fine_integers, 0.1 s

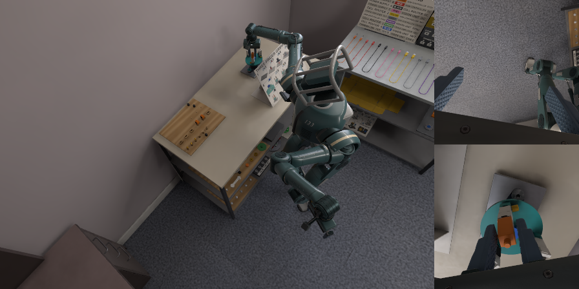R 67 -744 176, 0 0 -100, 86 -51 0, 27. L 314 475 379, 0 0 -100, 0 -100 0, 110. Base. Camera 632 667 1548, -5 -52 -85, -93 34 -15
6743,-74424,17596,27261,15566,-50,2688,31365,47480,37871,-31414,1,-1,11000,0,0,0

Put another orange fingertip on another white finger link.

6744,-74425,19196,27269,15568,-55,2688,31379,47459,37853,-31415,1,-1,11000,-23,-13,-1
